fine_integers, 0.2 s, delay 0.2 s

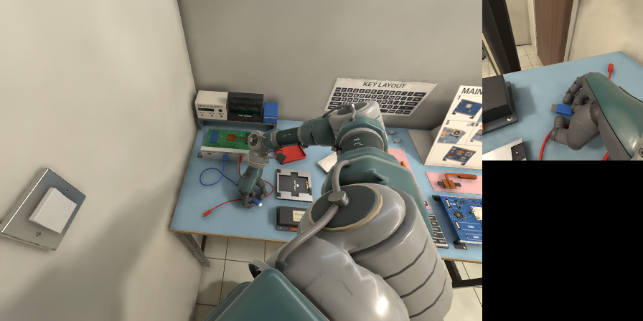R 299 -307 -2, -49 5 -87, 1 100 5, 13, tips 18 28 107, 17 67 108, 7 44 75, -10 40 66, -21 39 59. Base. Head -42 55. Camera 104 -53 720, 42 -38 -82, -67 -74 0
29943,-30744,-248,3,-26317,-683,1277,1836,2754,10656,1721,6651,10828,657,4410,7474,-987,4016,6596,-2129,3867,5918,0,0,0,-7385,9604

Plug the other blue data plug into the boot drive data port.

30727,-30693,-458,980,-26252,-491,1354,1112,2664,10656,1711,6634,10826,560,4404,7466,-986,4006,6593,-2048,3869,5881,-6,2,-4,-7380,9605
